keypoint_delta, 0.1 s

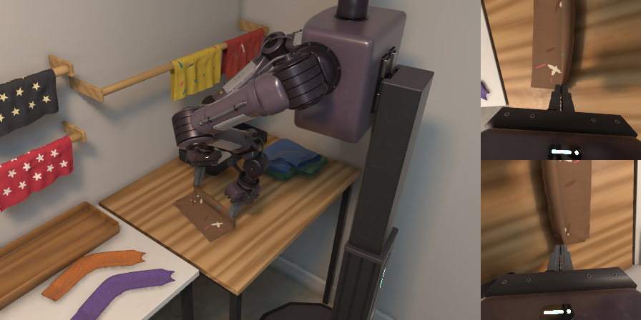R -129 958 1331, -19 97 -18, -77 -26 -58, 2. L 1 960 1160, -32 95 2, 77 25 58, 2. Base. Camera 1822, 1 54 84, 100 -3 0

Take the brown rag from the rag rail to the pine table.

R520523515498501499492497493 L520523515491497493498498499 B500500500
